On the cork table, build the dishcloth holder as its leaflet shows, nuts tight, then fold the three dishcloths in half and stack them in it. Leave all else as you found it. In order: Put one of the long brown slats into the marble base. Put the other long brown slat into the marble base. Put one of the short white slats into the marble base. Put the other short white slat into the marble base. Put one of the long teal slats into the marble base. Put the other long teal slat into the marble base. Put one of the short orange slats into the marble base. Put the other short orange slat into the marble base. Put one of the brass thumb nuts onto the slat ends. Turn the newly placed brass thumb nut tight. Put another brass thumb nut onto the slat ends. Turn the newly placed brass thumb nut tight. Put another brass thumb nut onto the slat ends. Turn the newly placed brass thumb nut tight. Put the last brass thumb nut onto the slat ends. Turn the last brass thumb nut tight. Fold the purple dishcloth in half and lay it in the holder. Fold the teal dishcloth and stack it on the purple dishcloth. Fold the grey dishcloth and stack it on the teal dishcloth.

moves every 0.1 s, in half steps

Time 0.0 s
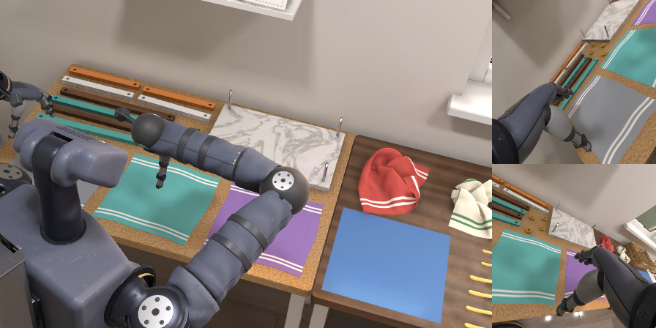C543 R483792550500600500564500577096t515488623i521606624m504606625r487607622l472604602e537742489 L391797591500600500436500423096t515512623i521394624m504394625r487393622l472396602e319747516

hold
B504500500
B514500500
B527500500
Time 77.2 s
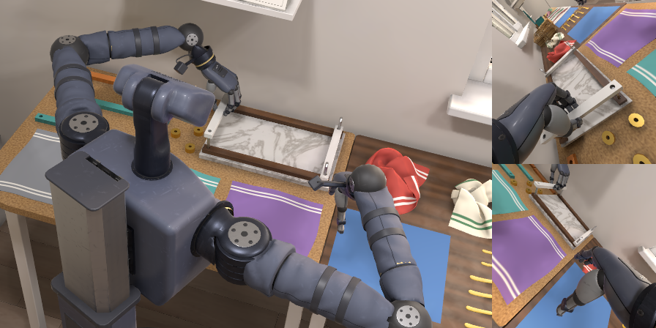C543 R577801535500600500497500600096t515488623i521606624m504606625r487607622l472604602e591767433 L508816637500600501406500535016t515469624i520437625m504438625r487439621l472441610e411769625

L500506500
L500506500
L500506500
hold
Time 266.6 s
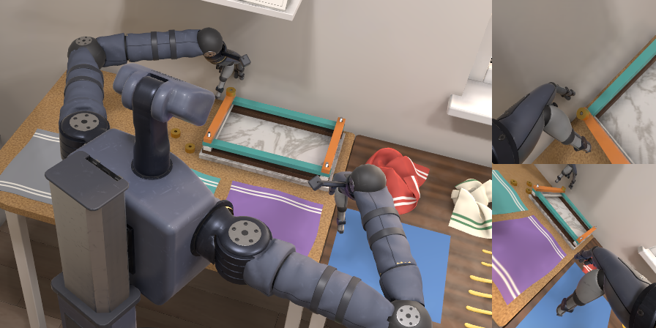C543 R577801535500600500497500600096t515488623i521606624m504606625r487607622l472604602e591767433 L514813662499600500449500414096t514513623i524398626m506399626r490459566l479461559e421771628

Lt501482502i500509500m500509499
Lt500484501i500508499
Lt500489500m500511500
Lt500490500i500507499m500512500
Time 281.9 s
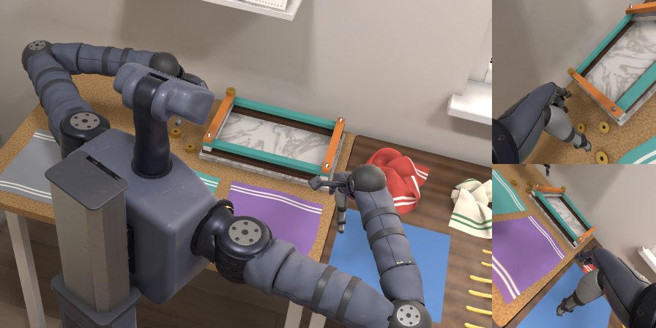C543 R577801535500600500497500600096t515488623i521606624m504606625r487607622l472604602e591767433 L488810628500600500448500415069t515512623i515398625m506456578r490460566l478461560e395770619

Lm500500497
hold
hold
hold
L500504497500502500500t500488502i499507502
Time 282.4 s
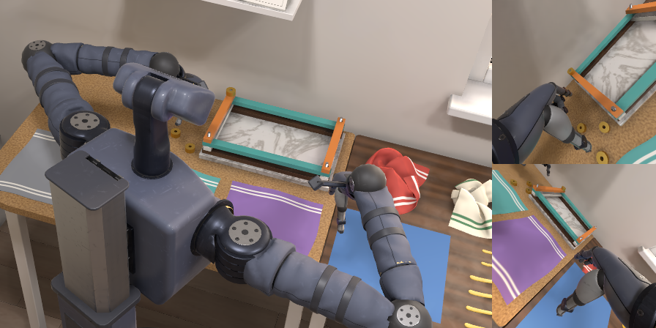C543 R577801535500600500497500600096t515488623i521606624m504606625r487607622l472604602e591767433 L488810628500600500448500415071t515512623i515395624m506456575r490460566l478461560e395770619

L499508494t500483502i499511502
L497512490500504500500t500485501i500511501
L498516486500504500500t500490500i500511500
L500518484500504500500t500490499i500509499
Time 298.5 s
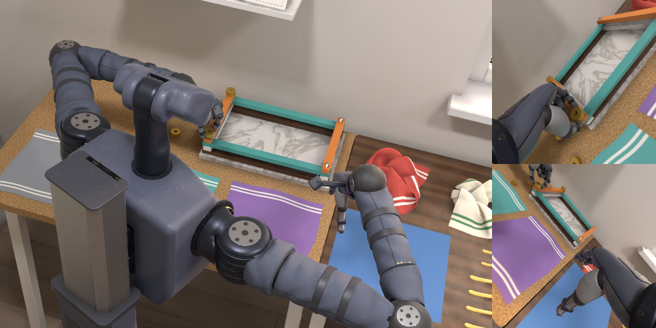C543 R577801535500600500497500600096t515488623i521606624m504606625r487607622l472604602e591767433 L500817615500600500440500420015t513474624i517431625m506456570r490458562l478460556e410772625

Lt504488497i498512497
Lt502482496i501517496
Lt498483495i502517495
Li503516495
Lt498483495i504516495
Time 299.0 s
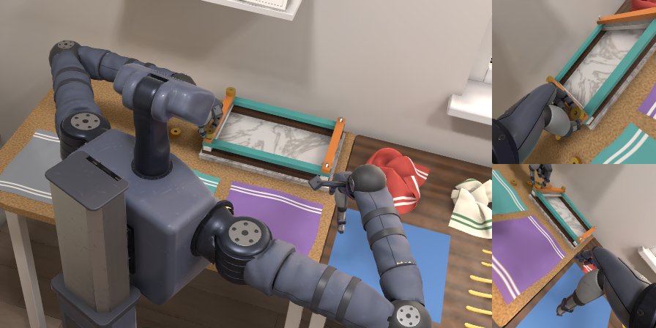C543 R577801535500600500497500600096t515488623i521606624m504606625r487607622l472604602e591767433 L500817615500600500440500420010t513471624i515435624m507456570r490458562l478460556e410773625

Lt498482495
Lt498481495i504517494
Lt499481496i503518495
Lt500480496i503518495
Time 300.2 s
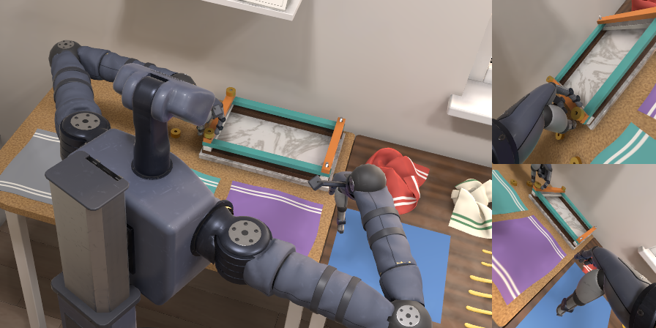C543 R577801535500600500497500600096t515488623i521606624m504606625r487607622l472604602e591767433 L500817615500600500440500420008t501469624i529436625m506456570r490458562l478460556e410773625

Lt515507500i486494500
Lt510501499i490500499
Lt506492498i496509498
Lt502484496i500516496
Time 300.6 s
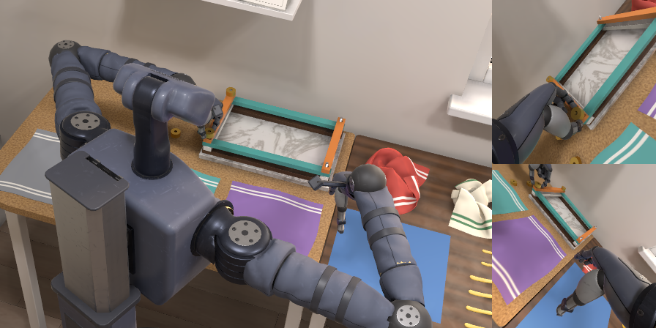C543 R577801535500600500497500600096t515488623i521606624m504606625r487607622l472604602e591767433 L500817615500600500440500420013t515473624i516433624m506456570r490458562l478460556e410773625

Lt502482496i502517496
Lt498483496i503516496
L500500500i503516495
Lt498483495i504517494
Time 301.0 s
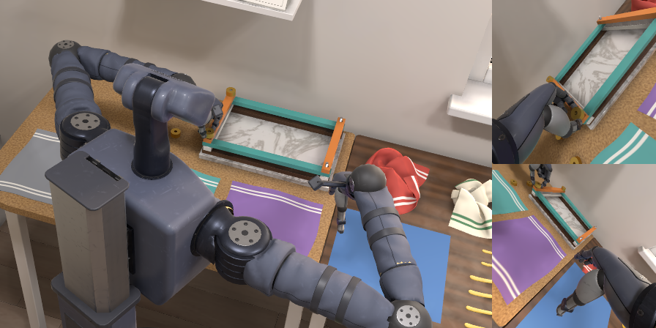C543 R577801535500600500497500600096t515488623i521606624m504606625r487607622l472604602e591767433 L500817615500600500440500420010t513471624i517435625m507456570r490458562l478460556e410772625

Lt498482495
Lt499481495i504517494
Lt500480496i503518495
Lt501480496
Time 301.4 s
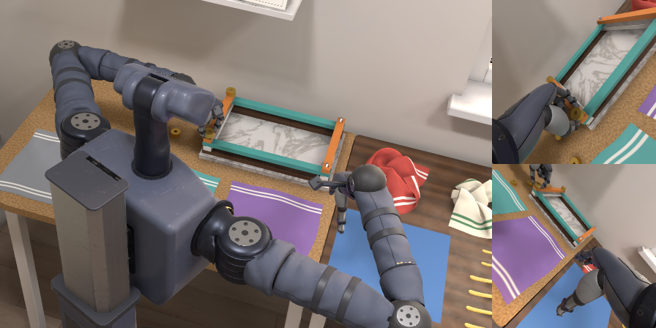C543 R577801535500600500497500600096t515488623i521606624m504606625r487607622l472604602e591767433 L500817615500600500440500420007t507469624i523436625m506456570r490458562l478460556e410773625

Lt502480497i499518495
Li497518494
Lt495499500i503502500
Lt495502500i504499500
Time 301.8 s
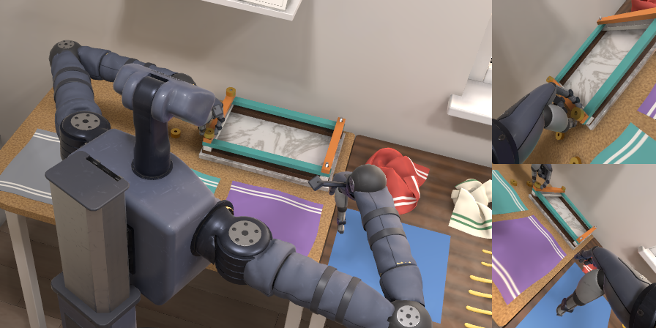C543 R577801535500600500497500600096t515488623i521606624m504606625r487607622l472604602e591767433 L501816615500600500440500420002t501464624i529440625m506456570r490458562l478460556e410772625

Lt497504500i502497500
Lt503507500i497494499
Lt510508500i490493500
Lt515507500i486493500
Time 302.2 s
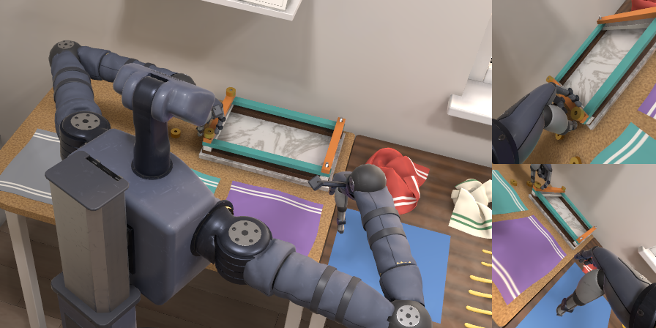C543 R577801535500600500497500600096t515488623i521606624m504606625r487607622l472604602e591767433 L500817615500600500440500420011t502470624i527434625m506456570r490458562l478460556e410773625

Lt513503500i488498500
Lt508495499i494505499
Lt504487497i499514497
Lt502482495i502518495
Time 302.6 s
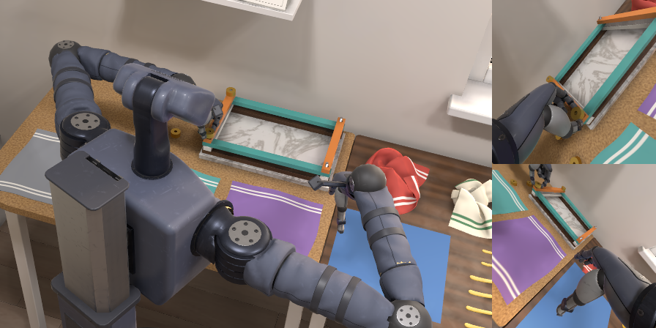C543 R577801535500600500497500600096t515488623i521606624m504606625r487607622l472604602e591767433 L500817615500600500440500420012t515472624i516434625m507456570r490458562l478460556e410773625

Lt498483495i502517495
Li503516495
Lt498483495i503516495
Lt498482495i504517495
Lt499481495
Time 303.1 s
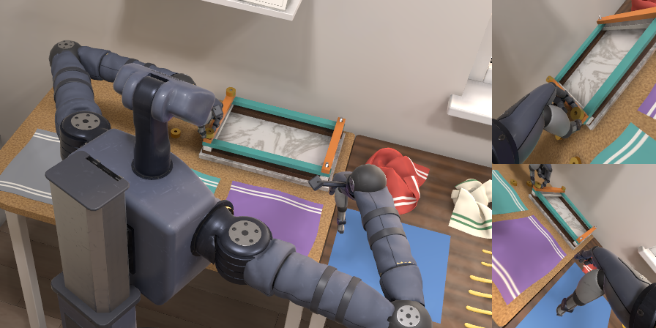C543 R577801535500600500497500600096t515488623i521606624m504606625r487607622l472604602e591767433 L501817615500600500440500420010t512471624i518435625m506456570r490458562l478460556e410773625

Lt499480496i504518495
Lt500479496i502518494
Li501519494
Lt503480496
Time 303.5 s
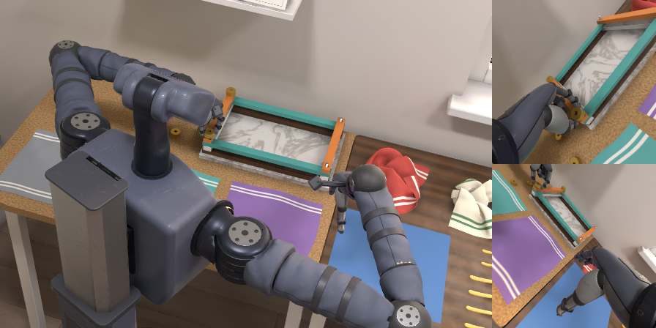C543 R577801535500600500497500600096t515488623i521606624m504606625r487607622l472604602e591767433 L500817615500600500440500420005t504466624i527438625m506456570r490458562l478460556e410773625

Lt496498500i502503500
Lt495502500i503500500
Lt496504500i503499499
Lt501506500i499496499
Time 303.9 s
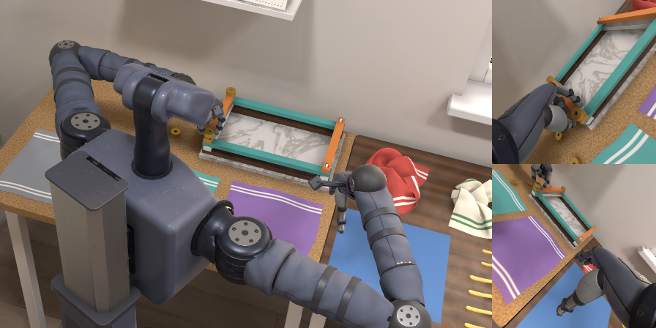C543 R577801535500600500497500600096t515488623i521606624m504606625r487607622l472604602e591767433 L500817615500600500440500420004t498466624i531438625m506456570r490458562l478460556e410773625

Lt508508500i493493499
Lt514508500i487493500
Lt514506500i486495500
Lt510499500i491502500
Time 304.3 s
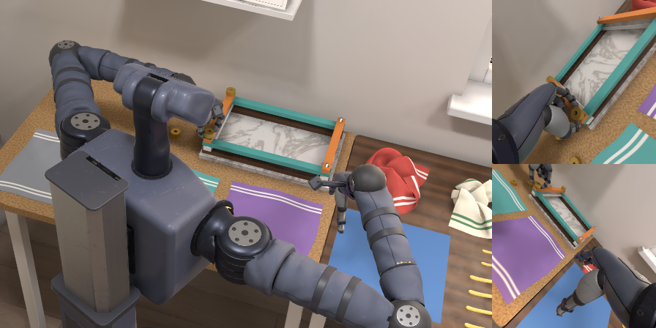C543 R577801535500600500497500600096t515488623i521606624m504606625r487607622l472604602e591767433 L500817615500600500440500420016t511474624i519431624m506456570r490458562l478460556e410773625

Lt505489498i497511498
Lt502482496i501517496
Lt498482496i502517496
Li503517496
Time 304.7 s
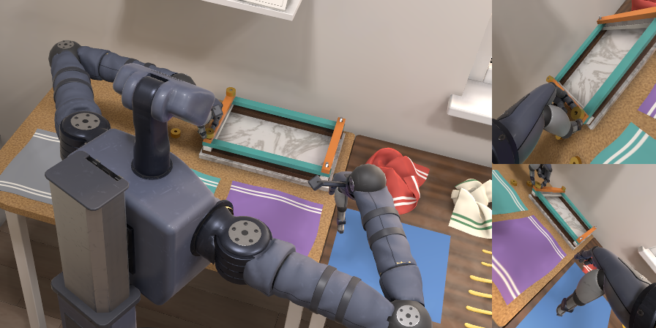C543 R577801535500600500497500600096t515488623i521606624m504606625r487607622l472604602e591767433 L500817615500600500440500420011t514471624i515435624m507456570r490458562l478460556e410773625

Lt498483495
Lt499482495i505517495
Lt499481495
Lt500480495i504517494
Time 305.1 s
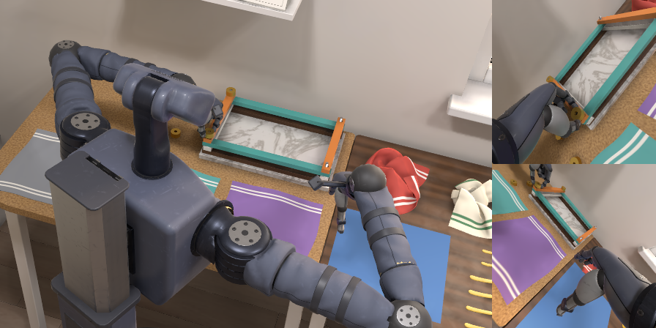C543 R577801535500600500497500600096t515488623i521606624m504606625r487607622l472604602e591767433 L500817615500600500440500420009t509470624i520436625m506456570r490458562l478460556e410773625

Lt501480496i502518494
Lt503480496i501518494
Li499518494
Lt498499501i503503500
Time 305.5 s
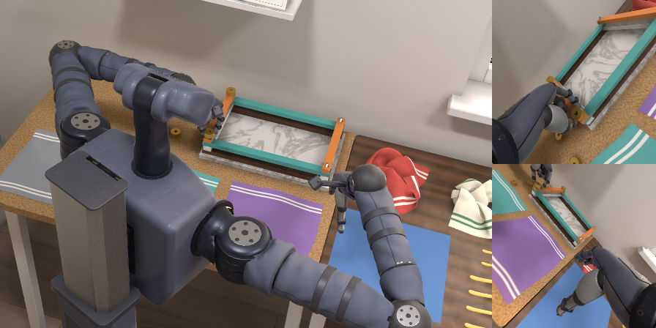C543 R577801535500600500497500600096t515488623i521606624m504606625r487607622l472604602e591767433 L500817615500600500440500420001t502464623i527439625m506456570r490458562l478460556e410773625

Lt497502501i504501500
Lt496504501i504499500
Lt499504500i501498499
Lt505507500i495494500
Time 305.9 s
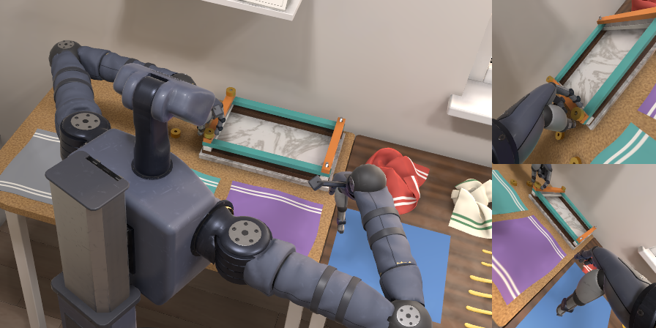C543 R577801535500600500497500600096t515488623i521606624m504606625r487607622l472604602e591767433 L500817615500600500440500420005t498467624i531438625m506456570r490458562l478460556e410773625

Lt512508500i489493500
L500500500t515507500i486494500
Lt511502499i489499499
Lt507493498i495507498
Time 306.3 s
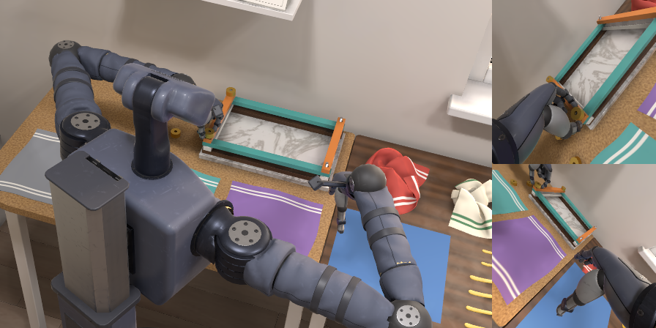C543 R577801535500600500497500600096t515488623i521606624m504606625r487607622l472604602e591767433 L500817615500600500440500420016t513474624i517431625m506456570r490458562l478460556e410773625

Lt503485497i500515497
Lt502482496i502518496
Lt498483496
Lt498483495i503516495
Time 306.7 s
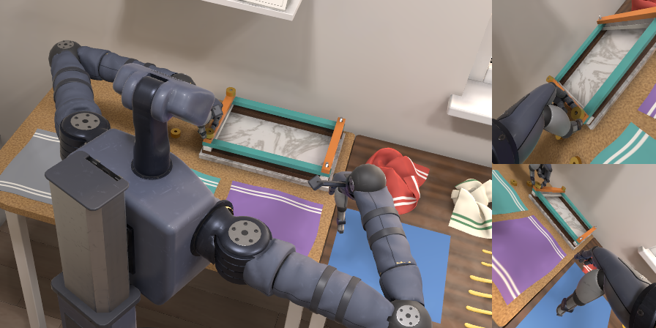C543 R577801535500600500497500600096t515488623i521606624m504606625r487607622l472604602e591767433 L500817615500600500440500420011t514471624i515435625m507456570r490458562l478460556e410773625

Lt498482495i504517495
Lt499482495i505517494
Lt499481495
Lt501480496i503518495
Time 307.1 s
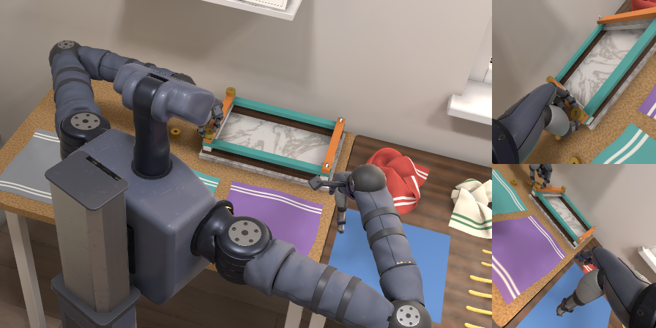C543 R577801535500600500497500600096t515488623i521606624m504606625r487607622l472604602e591767433 L500817615500600500440500420008t507469623i521436625m506456570r490458562l478460556e410773625

Lt502480497i501518495
Lt504481497i500518495
Lt506482497i498518494
Lt498501500i503502499
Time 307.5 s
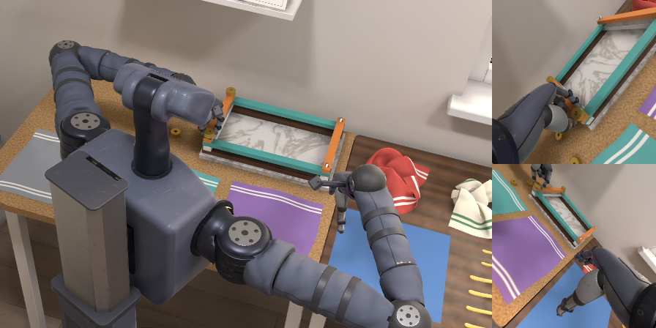C543 R577801535500600500497500600096t515488623i521606624m504606625r487607622l472604602e591767433 L500817615500600500440500420001t501463624i528439625m506456570r490458562l478460556e410773625

Lt496504500i504499499
Li502497500
Lt502507501i498495500
Lt509508500i491493500
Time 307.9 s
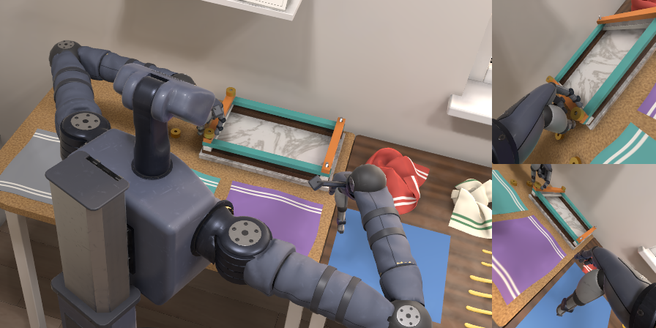C543 R577801535500600500497500600096t515488623i521606624m504606625r487607622l472604602e591767433 L500817615500600500440500420006t498467624i531437625m506456570r490458562l478460556e410773625

Lt515508500i487493500
L500500500t514504500i487497500
Lt509497499i493503499
Lt504488498i498512498
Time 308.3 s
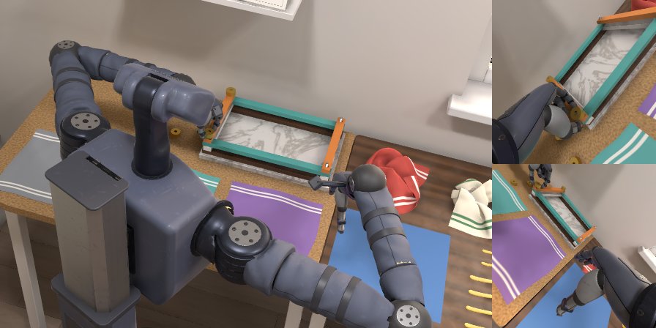C543 R577801535500600500497500600096t515488623i521606624m504606625r487607622l472604602e591767433 L500817615500600500440500420015t514474624i516432625m506456570r490458562l478460556e410773625

Lt502482496i501518496
Lt498482496i502517496
hold
Lt498482495i504516495
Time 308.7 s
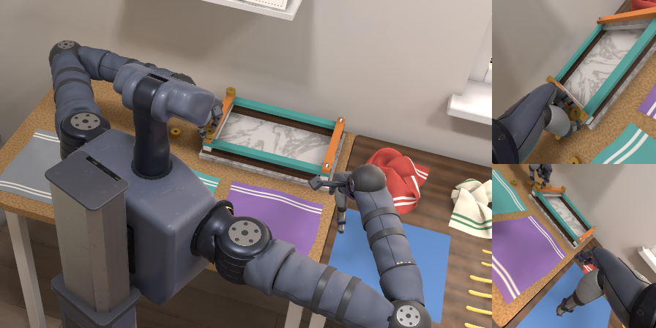C543 R577801535500600500497500600096t515488623i521606624m504606625r487607622l472604602e591767433 L500817615500600500440500420011t512471624i515435625m507456570r490458562l478460556e410773625

Lt499482495i504517494
Lt499481495i504517494
Lt500480495i504518494
Lt501479496
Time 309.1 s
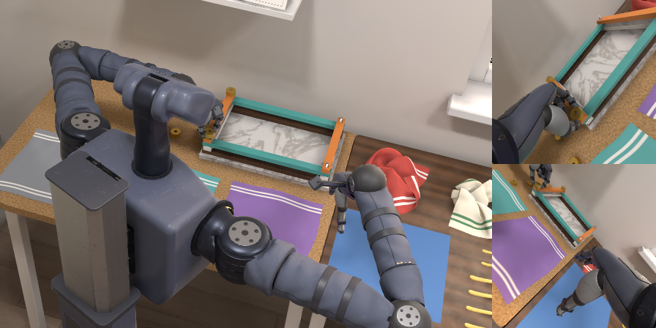C543 R577801535500600500497500600096t515488623i521606624m504606625r487607622l472604602e591767433 L501817615500600500440500420008t507469624i521436625m506456570r490458562l478460556e410773625

Li501518494
Lt504481497i498518495
Lt497498500i503503500
Lt496501500i504500500
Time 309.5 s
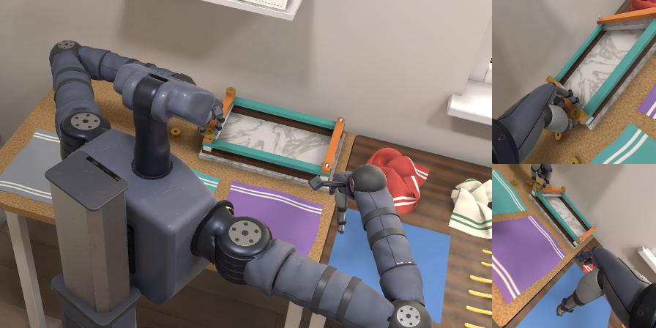C543 R577801535500600500497500600096t515488623i521606624m504606625r487607622l472604602e591767433 L501817615500600500440500420002t501465624i528440625m506456570r490458562l478460556e410773625

Lt496503500i504498499
Lt500504500i501496500
Lt506507500i494493500
Lt513508500i488492500
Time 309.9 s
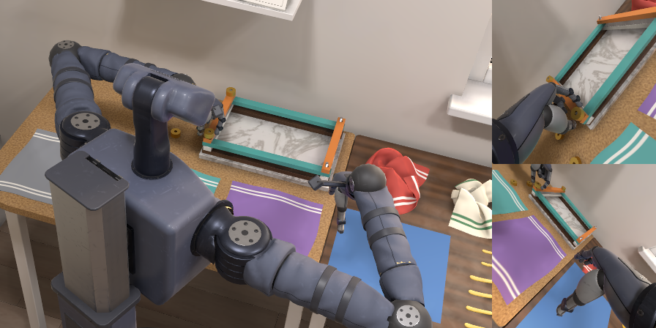C543 R577801535500600500497500600096t515488623i521606624m504606625r487607622l472604602e591767433 L500817615500600500440500420008t500469624i530436625m506456570r490458562l478460556e410773625

Lt515507500i486494500
Lt511501499i490500499
Lt506491498i496509498
Lt502483496i500517496
